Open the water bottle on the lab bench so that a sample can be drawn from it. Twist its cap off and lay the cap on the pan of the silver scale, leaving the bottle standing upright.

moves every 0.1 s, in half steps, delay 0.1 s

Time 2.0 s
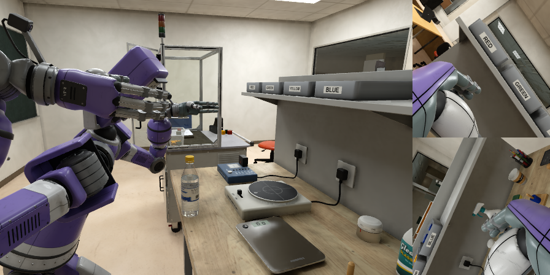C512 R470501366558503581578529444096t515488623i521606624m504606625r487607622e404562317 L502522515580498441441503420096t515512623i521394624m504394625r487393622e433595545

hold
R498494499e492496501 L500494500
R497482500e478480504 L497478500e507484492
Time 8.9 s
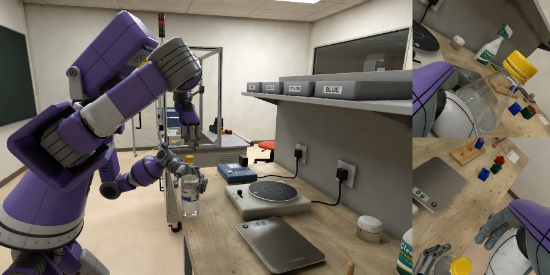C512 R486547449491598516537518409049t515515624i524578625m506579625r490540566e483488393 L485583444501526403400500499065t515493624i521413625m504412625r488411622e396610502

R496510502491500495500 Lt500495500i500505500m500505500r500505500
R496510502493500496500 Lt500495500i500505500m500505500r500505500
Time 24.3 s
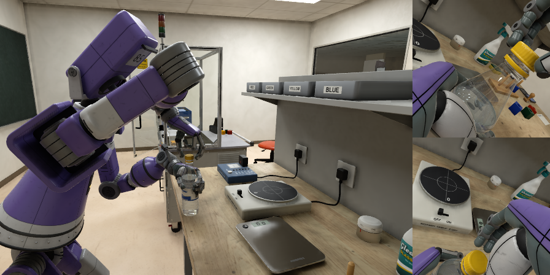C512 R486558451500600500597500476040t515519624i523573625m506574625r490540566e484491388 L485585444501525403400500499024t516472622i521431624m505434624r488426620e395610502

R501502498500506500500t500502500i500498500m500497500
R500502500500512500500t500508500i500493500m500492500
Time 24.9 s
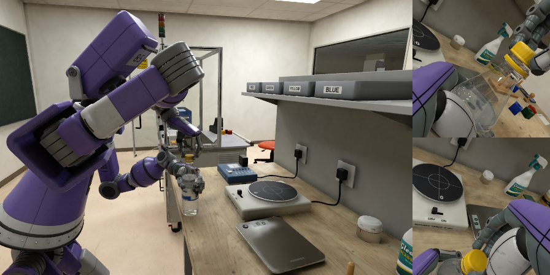C512 R486558451500600500595500470028t515524624i524568625m506567625r490540566e484491390 L485585444501525403400500499024t516472622i521431624m505434624r488426620e395610502

R502498501499464502500t504538483i498483494m500483492r500500497e499502467
R503496500500438500500t504536484i498483494r500500497
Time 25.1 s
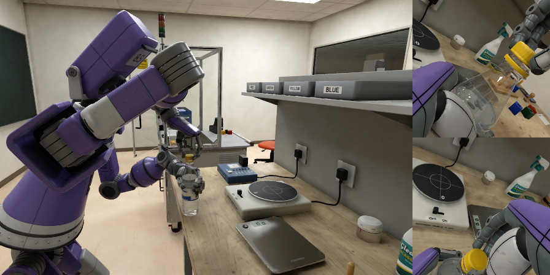C512 R485558451500600500597500476024t516528624i523567625m506566624r490540564e484492387 L485585444501525403400500499024t516472622i521431624m505434624r488426620e396610502

R501496498503414500500t504538483i498480493m499482492r500500497
R501496498502400501500t504537483e500544391
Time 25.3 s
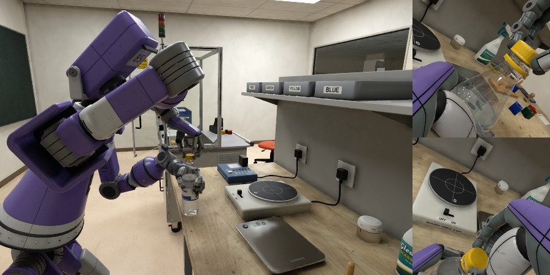C512 R486558451500600500600500502023t516529623i524567625m507566624r490540562e485494378 L485585444501525403400500499024t516472622i521431624m505434624r488426620e396610502

R501498498500394500500r500500497
R500498500501396498500t504535485i496481494m500483493
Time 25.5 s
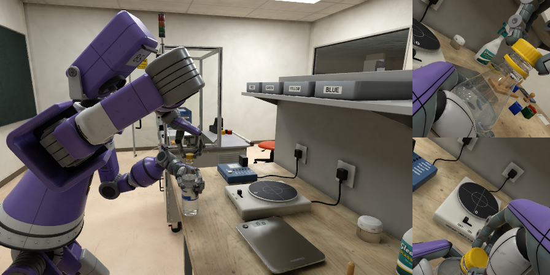C512 R486558451499600499592501539022t516529624i525566625m505565624r490540561e484500367 L485585444501525403400500499024t516472622i521431624m505434624r488426620e395610502

R500498500503398500500t503533485i496482494r500501497e486558413
R503496500502402501500t503532487m500484494
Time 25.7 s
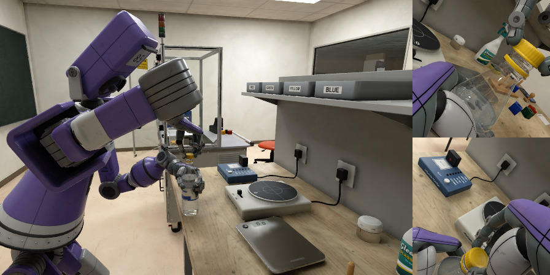C512 R485558451500600499571501570022t516529624i524567625m506565624r490540559e483506358 L485585444501525403400500499024t516472622i521431624m505434624r488426620e395610502

R503496500502408501500t503531487i497483494m499485494r500501498
R502496501503420500500t503530488r500501498
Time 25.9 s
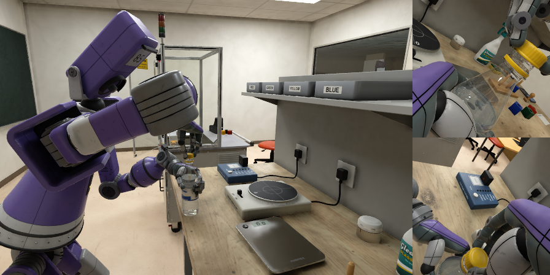C512 R485557451500600499542501591023t516529624i524567625m506565625r490541557e483511353 L485585444501526403400500499024t516472622i521431624m505434624r488426620e395610502

R502498501503450500500i498483495r500501499
R502500501502480501500t502529488r500501499
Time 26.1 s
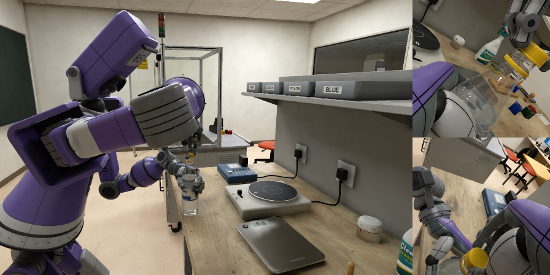C512 R486557451500600500517500599023t516529624i524567625m505565625r490542556e483514353 L485585444501525403400500499024t516472622i521431624m505434624r488426620e395610502

R502500501t502527490i498485496m501487495
Rt501519494i498489497m501491497r500501499
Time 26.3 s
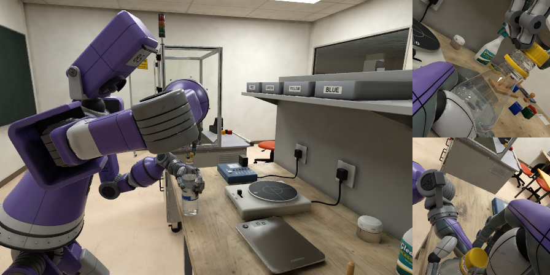C512 R486557451500600500513500599022t515529624i524567625m505565625r490542556e483514353 L485585444501526403400500499024t516472622i521431624m505434624r488426620e395610502

Lt500477494i500514497m500507497r500505498
R500490500t501518495 L500506500t500491498i500505499m500503499r500502499
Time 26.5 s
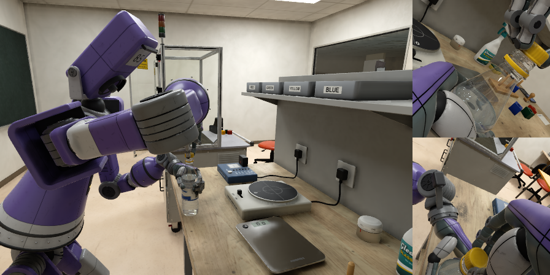C512 R486557451500600500513500599023t515528624i524567625m506566625r490543555e483514353 L485585444501525403400500499024t516472622i521431624m505434624r488426620e395610502

R500478500e494482498 L500504500t500501500i500499500m500499500r500499500
R503474497504506493500e488480489 Lm500499500r500499500
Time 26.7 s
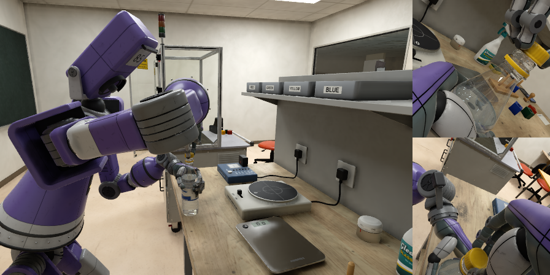C512 R486555451500600500513500599024t515528624i524567625m506566625r490543555e483513353 L485585444501526403400500499027t516474622i521430624m505433624r488425620e395610502

R507476492505514486500t501521493 L500502500t500501500i500499500m500498500r500498500
R519478482507522480500 Li500499500m500498500r500498500
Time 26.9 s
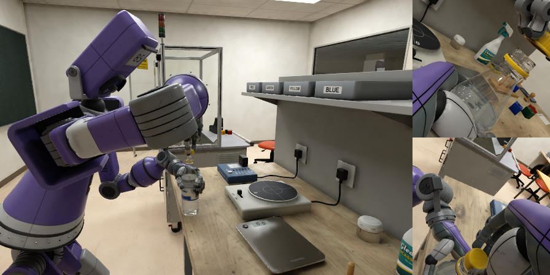C512 R486553451503600502516498599024t515527624i524566625m506565625r490543555e481511351 L485585444501526403400500499031t516476622i521428624m505432624r488424621e395610502

R535480469508526478500t502522493i498489497m500490496 Lt499503500i500496500m500494500r500495500
R554488454508528478500t502523492i498488496m500489495 Lt499513501i499488501m500486500r500488501
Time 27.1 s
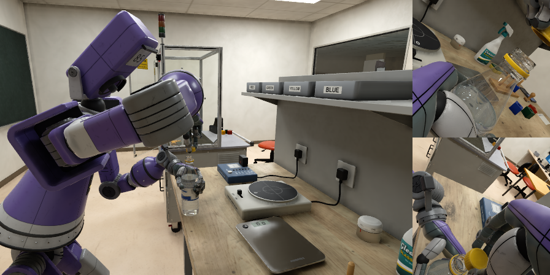C512 R489550449511599504525494597023t515528624i524566625m506566625r490543555e479510347 L485585444501526403400500499033t516477623i521427624m505431624r488423621e395610502

R570494444507530480500 Lt499522501i499480501m499482501r499483501
R581504438507530483500 Lt499524501i499474500m499480501r499485500
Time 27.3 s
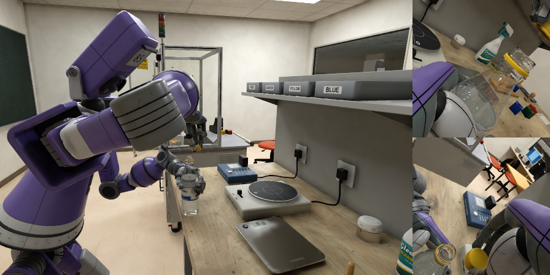C512 R496549443519598505534488593023t515528624i524566625m507565625r490543555e475513342 L485585444501526403400500499048t515484623i521420625m505422624r488415621e395610502

R585514433505528486500t503526491i498487496m499488495r500500501 Lt500520501i500475498m499481501r499486500
R582524436504526490500t504530488i497484495m499486494e472530462 Lt500516499i500486498m500481500r500488500
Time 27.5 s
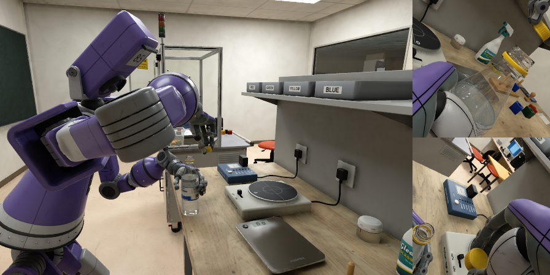C512 R505550436526596505543484589023t515528624i524566625m507565625r490543555e472516337 L485585444501526403400500499079t515500624i520402625m504409626r488405621e395610502

R582532436504526493500t503527490i498486496m499488495e474526469 Li501496500r500491500
R580538439504526495500t504530488i497485495m500486494 Lr500494500
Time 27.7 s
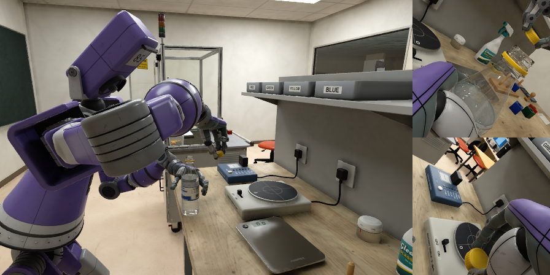C512 R514552429529596504551481584023t515528624i524566625m506565624r490543556e469519334 L485585444501526403400500499096t515510624i521393623m504397626r487397622e395610502

R580546439504526498500t504532487i497482494m500484493
R578554441504528501500t504533486
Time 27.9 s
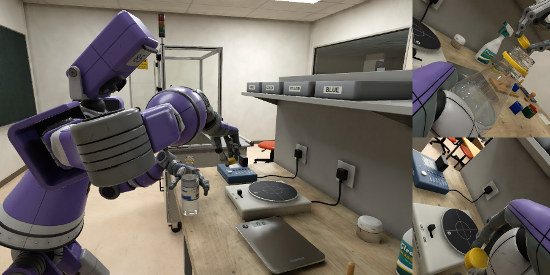C512 R522557423531595503559479578023t515528624i524567625m506565625r490543556e467522332 L485585444501526403400500499096t515512623i521395624m504394625r487394622e395610502

R573562447503526503500t503529489i498484495m499486495
R569570451503526505500t503531487i498483494m499485494
